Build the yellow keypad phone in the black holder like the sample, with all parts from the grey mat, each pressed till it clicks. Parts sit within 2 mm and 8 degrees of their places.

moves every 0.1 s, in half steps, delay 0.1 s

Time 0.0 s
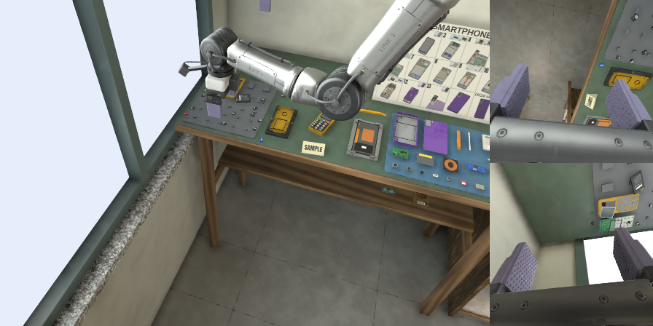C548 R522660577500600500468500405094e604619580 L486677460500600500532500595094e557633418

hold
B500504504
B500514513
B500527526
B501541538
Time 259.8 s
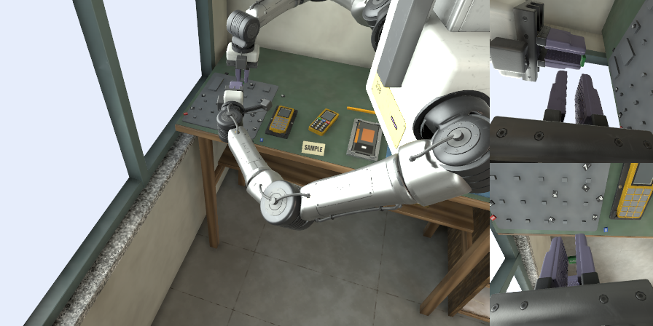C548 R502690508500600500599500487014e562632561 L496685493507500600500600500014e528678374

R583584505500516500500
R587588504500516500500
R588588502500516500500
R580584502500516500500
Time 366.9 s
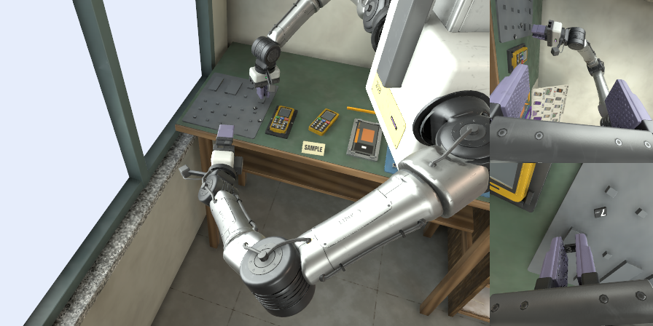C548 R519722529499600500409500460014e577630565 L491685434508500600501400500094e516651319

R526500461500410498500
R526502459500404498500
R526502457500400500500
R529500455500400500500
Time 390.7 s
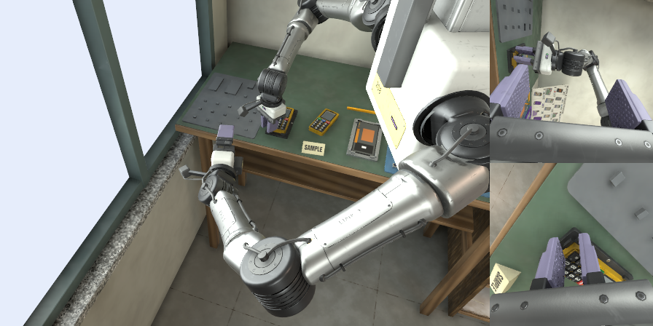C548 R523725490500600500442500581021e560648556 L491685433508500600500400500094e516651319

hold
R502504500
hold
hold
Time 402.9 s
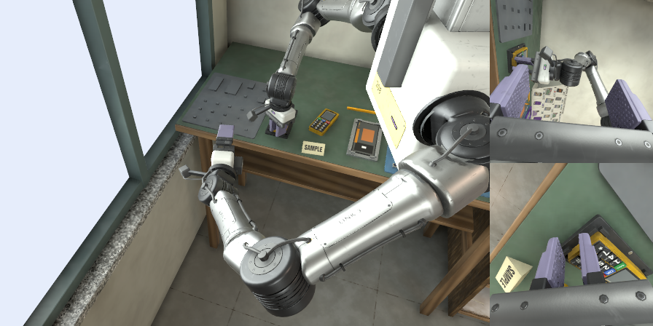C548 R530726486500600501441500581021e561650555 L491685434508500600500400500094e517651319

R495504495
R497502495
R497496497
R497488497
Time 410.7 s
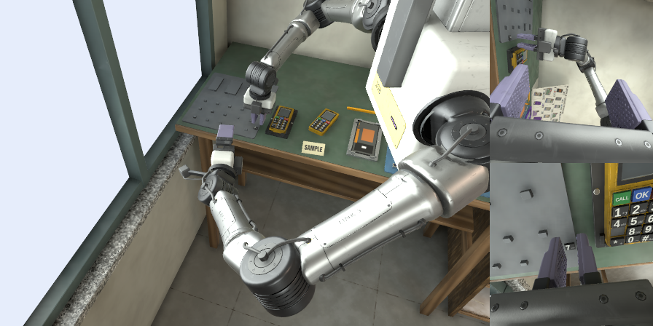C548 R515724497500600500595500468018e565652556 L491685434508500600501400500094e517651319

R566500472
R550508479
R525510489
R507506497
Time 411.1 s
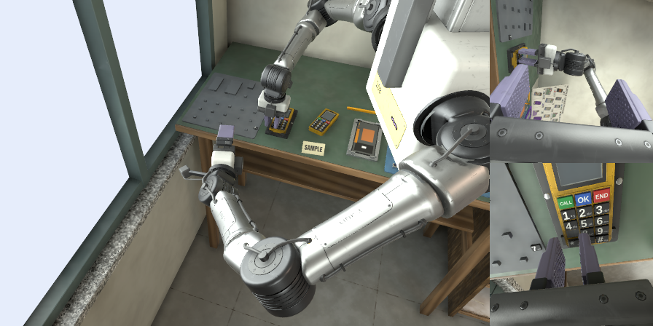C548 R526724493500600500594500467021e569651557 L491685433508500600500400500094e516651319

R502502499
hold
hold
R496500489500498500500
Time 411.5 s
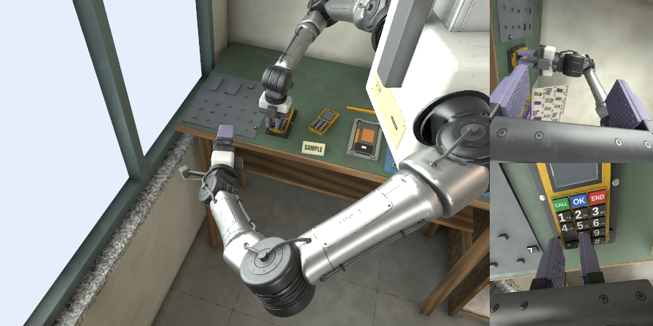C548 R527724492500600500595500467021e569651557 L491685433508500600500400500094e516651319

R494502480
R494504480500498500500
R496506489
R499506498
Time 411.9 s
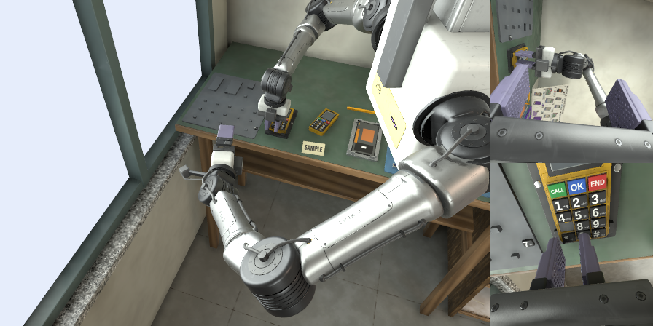C548 R526725489500600500595500469021e568654556 L491685433508500600500400500094e516651319

R500508500
R500506498
R499504496
R499504494
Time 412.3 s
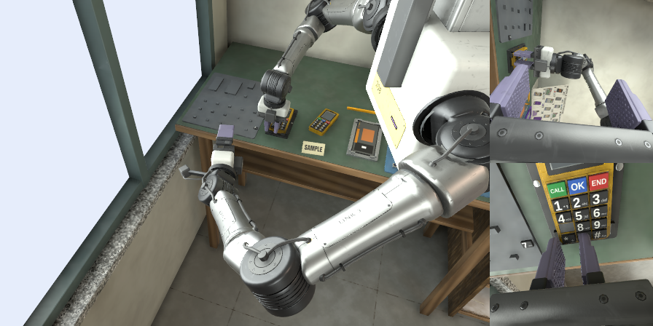C548 R526726489500600500595500469021e567655555 L491685434508500600501400500094e516651319

R497504493
hold
R499504494
hold
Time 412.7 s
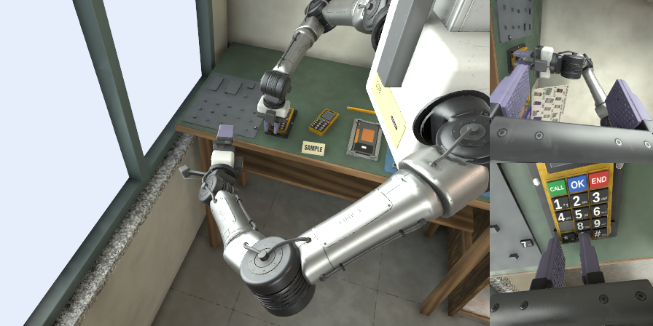C548 R526726489501600500595500469021e567656555 L491685434508500600500400500094e517651319

hold
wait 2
R499504496
R499504494
hold
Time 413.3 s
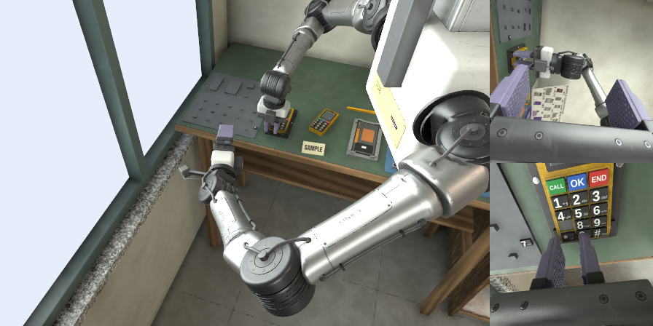C548 R525726488500600500595500469021e567656554 L491685434508500600500400500094e516651319

hold
hold
R500502498
R500502500
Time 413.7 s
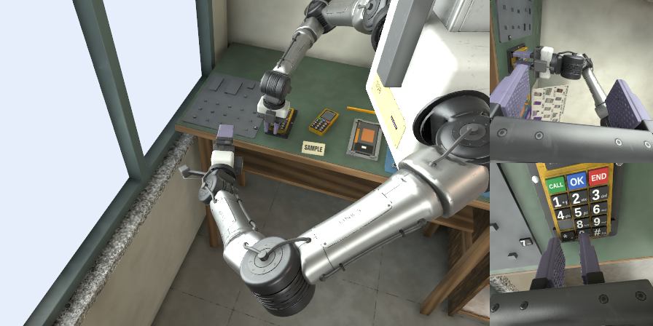C548 R525726488500600500595500469021e567656554 L491685434508500600501400500094e516651319

hold
hold
R500502500500500500489
hold
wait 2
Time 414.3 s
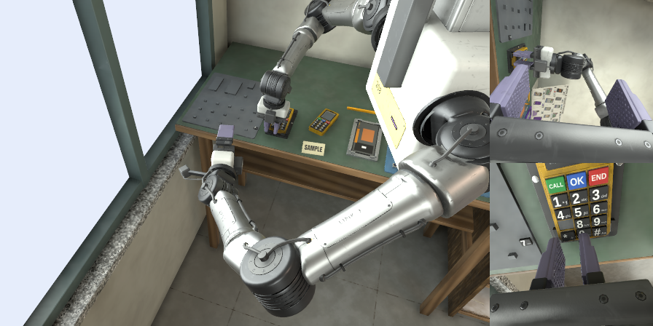C548 R526726488501600500595499469019e567656554 L491685433508500600501400500094e516651319

hold
hold
hold
hold
R500498502
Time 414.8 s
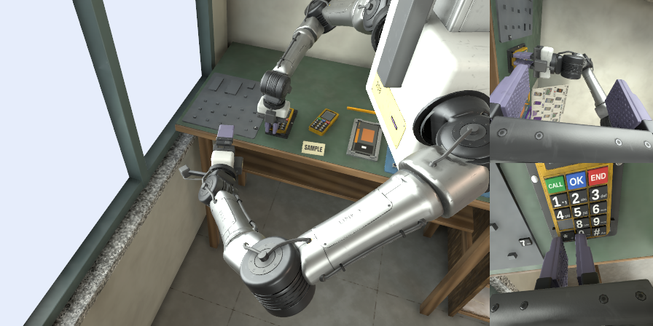C548 R526726488501600500595499469014e567656554 L491685433508500600500400500094e516651319

R500492502
R500486500
R500484502
R492486508
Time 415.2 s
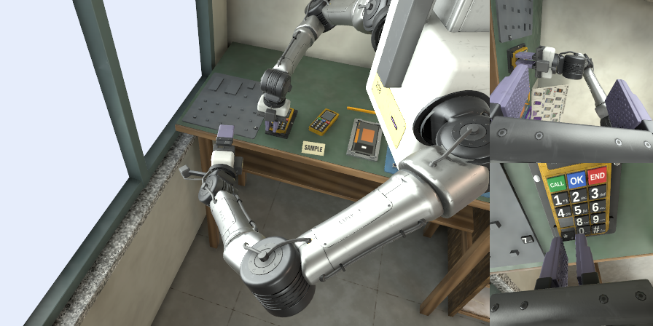C548 R525724488500600500595500469014e567655555 L491685433508500600500400500094e516651319

R483490519
R467496535
R456502547
R454512549
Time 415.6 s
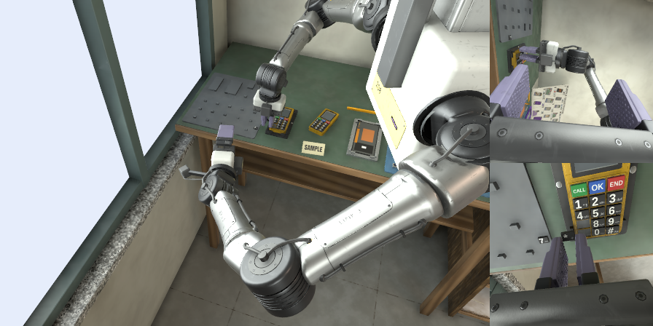C548 R521722494500600500595500469014e567652556 L491685433508500600500400500094e516651319

R462520540500502502500
R478522524
R491518510
R500510502
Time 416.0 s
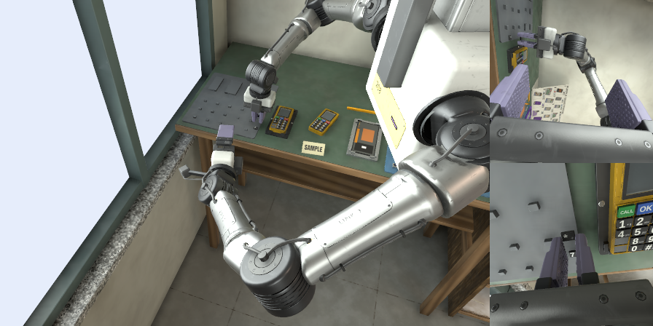C548 R514726501500600500595500468014e567650557 L491685433508500600500400500094e517651319

R500504500
hold
hold
R500506500
R500514500
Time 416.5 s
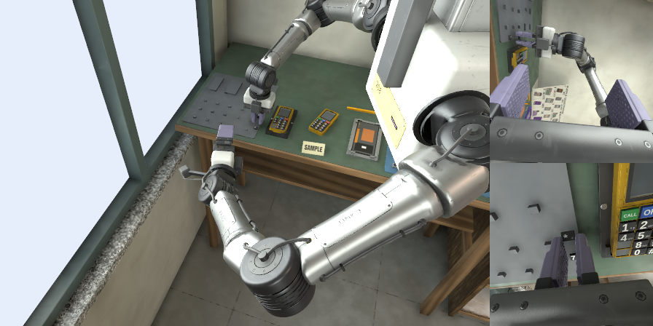C548 R514727501500600500595500468014e567651557 L491685433508500600500400500094e516651319

R500516500
R500512500
R500506500
R500502500500500498515
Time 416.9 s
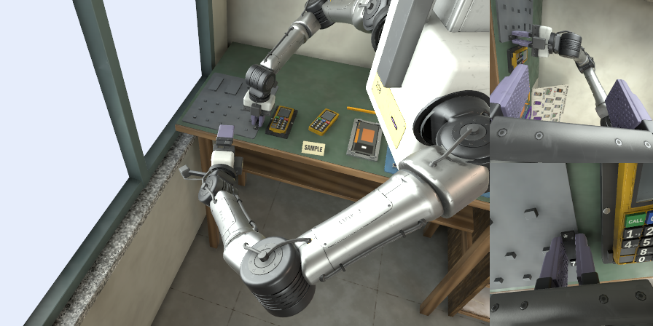C548 R514730501500600500595500468014e567653556 L491685433508500600500400500094e516651319

R500502500500500498503
hold
R500500500
hold
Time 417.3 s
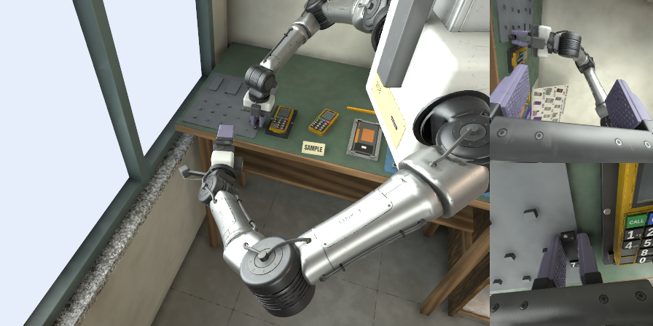C548 R514730501501600500595499468022e566653556 L491685433508500600500400500094e516651319

hold
hold
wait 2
R500482500
R502466499500500500520
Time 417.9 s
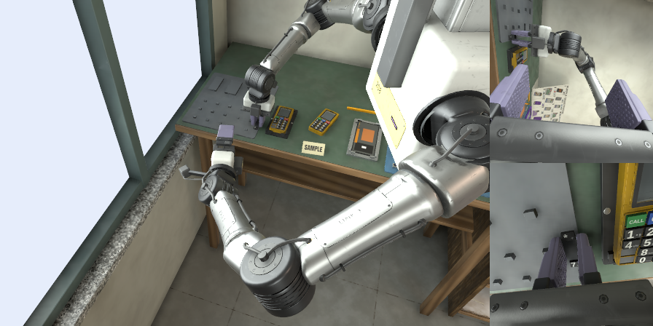C548 R514730501501600500595499468017e566653556 L491685433508500600500400500094e516651319

R512462493
R525472481
R550484460
R568494446
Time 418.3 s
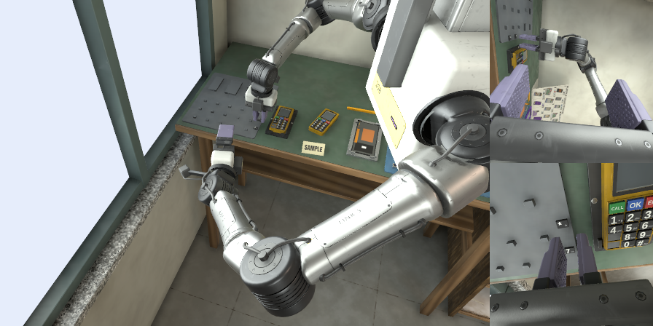C548 R517723499500600500595500468017e567650557 L491685434508500600501400500094e516651319

R570502444500500500500
R560508454
R535510471
R518510486
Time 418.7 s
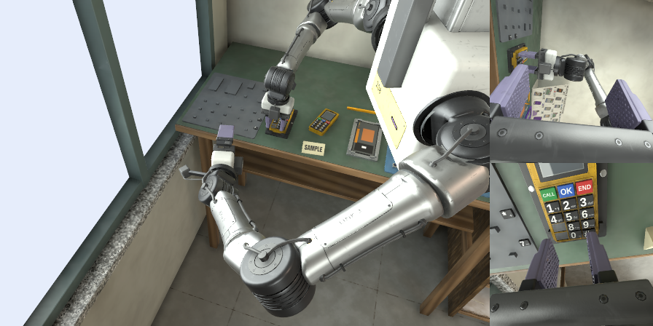C548 R530723488500600500595500468037e569653556 L491685433508500600500400500094e516651319

hold
hold
hold
R498506500
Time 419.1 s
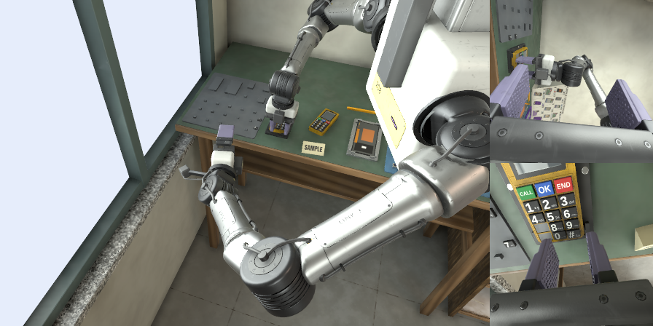C548 R532724486500600500595500468037e569655555 L491685433508500600501400500094e516651319

R498510500500502500500
R500510500
R502508500
hold
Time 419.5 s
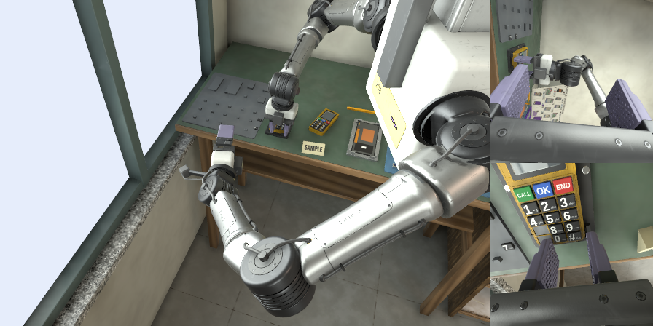C548 R532726486500600500594500467037e569656555 L491685433508500600500400500094e516651319

hold
R502500499
hold
R502502499
hold
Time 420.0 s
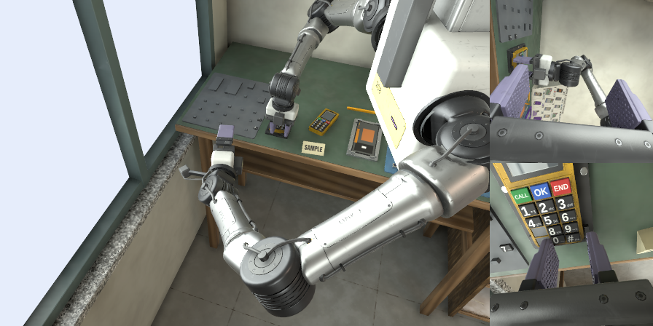C548 R532726486500600500594500467037e569656555 L491685433508500600500400500094e516651319

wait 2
R502500500
R502498499
hold
R500496498
R500494498
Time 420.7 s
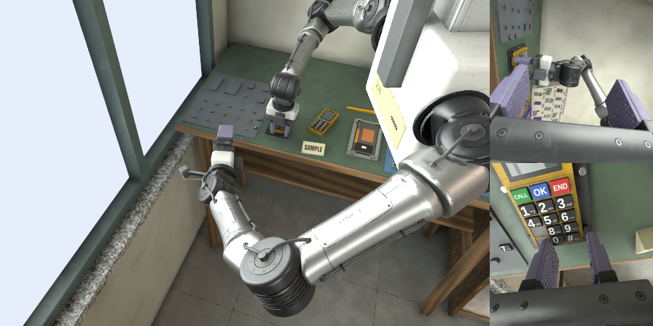C548 R533726486500600500594500467037e569656555 L491685433508500600501400500094e516651319

hold
hold
hold
R498500501
R497500503
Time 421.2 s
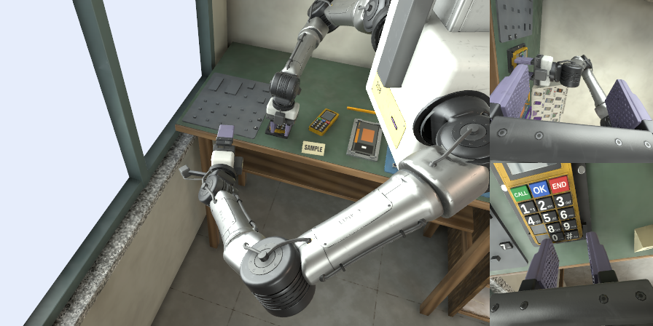C548 R533725486500600500594500467037e569656555 L491685433508500600500400500094e516651319

R497502503
R500506502
hold
R502504499
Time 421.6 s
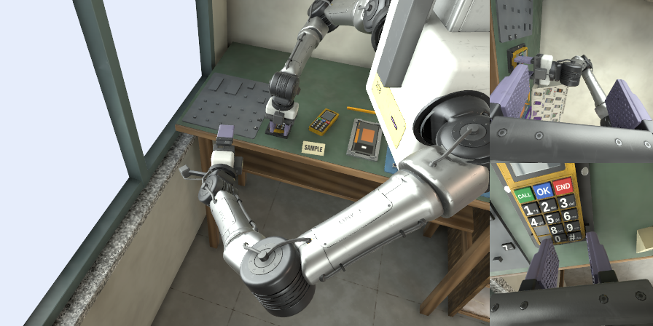C548 R532726487500600500594500467037e569656555 L491685433508500600501400500094e516651319

hold
R502502499
hold
R504500499
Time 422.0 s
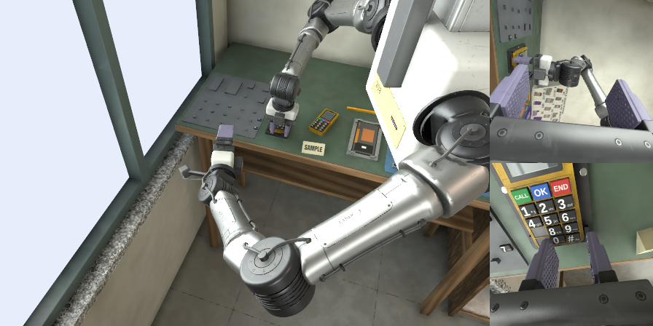C548 R532726486500600500594500467037e570656555 L491685433508500600501400500094e516651319

hold
hold
hold
hold
R502498499
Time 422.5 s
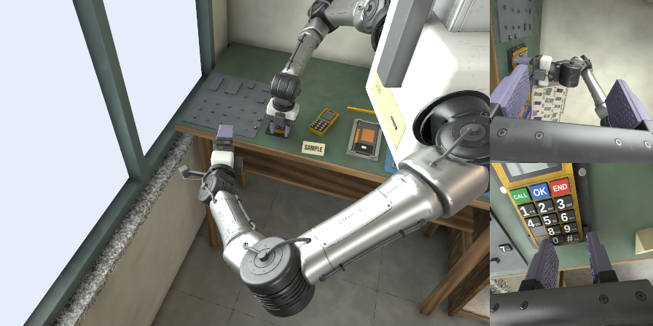C548 R533726486500600500594500467037e570656555 L491685433508500600501400500094e516651319

hold
R502496499500500500500
hold
hold
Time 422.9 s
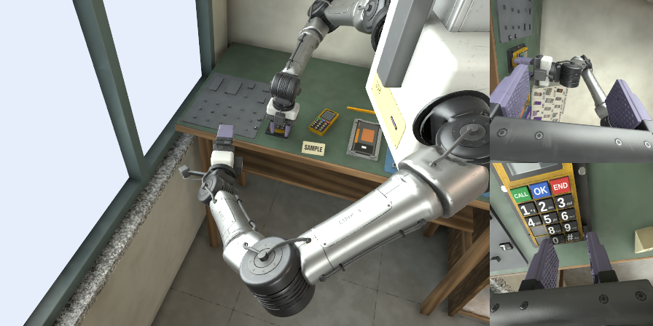C548 R533726486500600500595500467037e570656555 L491685433508500600501400500094e516651319

hold
hold
R500502498
R501500496
hold
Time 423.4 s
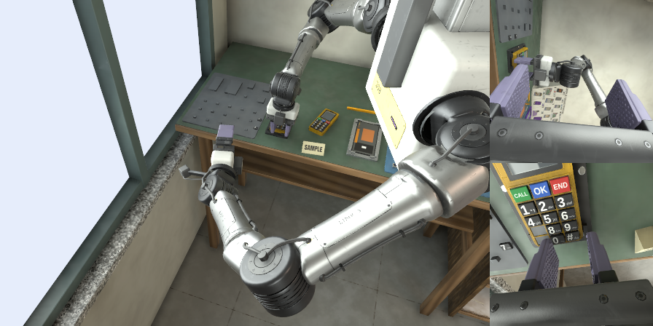C548 R533726486500600500595500467037e570656555 L491685434508500600501400500094e516651319

hold
R501500496
hold
hold
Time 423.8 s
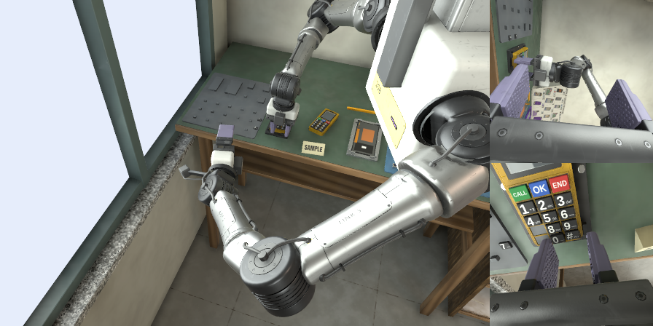C548 R533725486500600500595500467037e569656555 L491685434508500600501400500094e516651319

hold
hold
hold
hold
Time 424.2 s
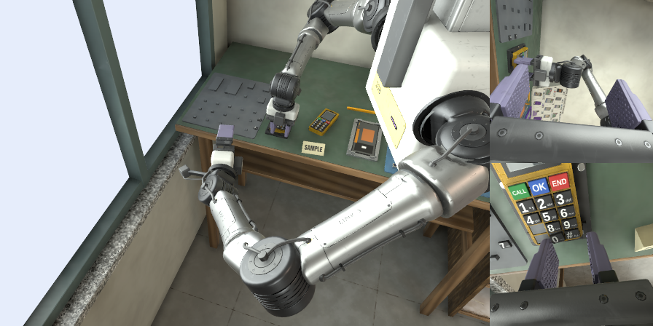C548 R532725485500600500595500467037e569657555 L491685434508500600501400500094e516651319

hold
hold
R500502498
hold
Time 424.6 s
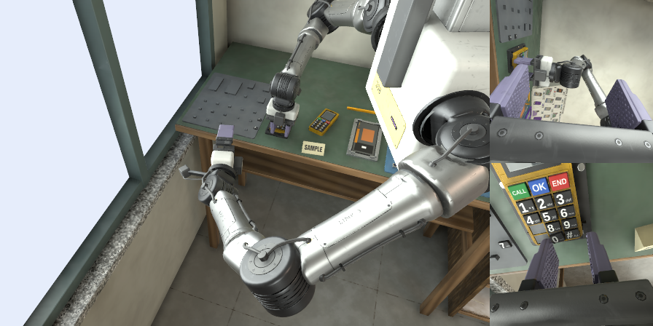C548 R532725485500600500595500467037e569657555 L491685434508500600501400500094e516651319

R500502500
R500502500
R498500501
R498496501
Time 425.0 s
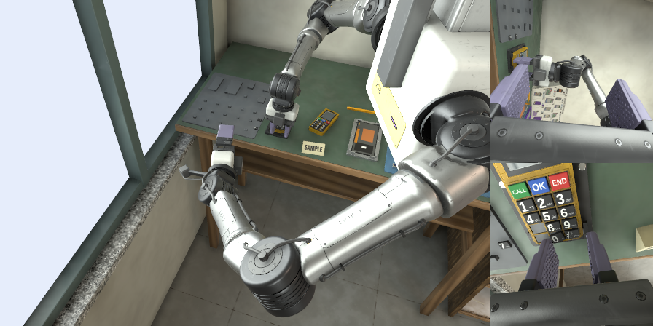C548 R532726485500600500595500467037e569657555 L491685434508500600501400500094e516651319

hold
hold
R498500500
hold
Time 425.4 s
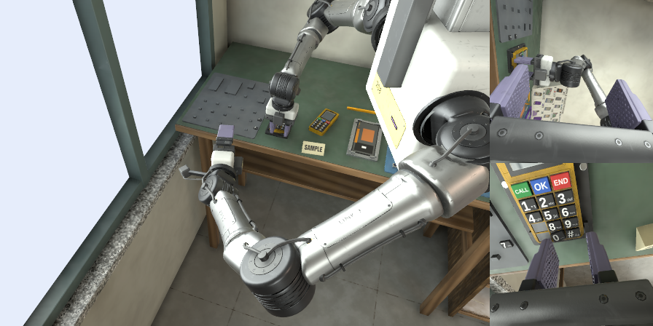C548 R532725485500600500594500467037e569656555 L491685433508500600500400500094e516651319

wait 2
R500496500
R500494500500498500491
R497492503500490500500
R494494507500482500484
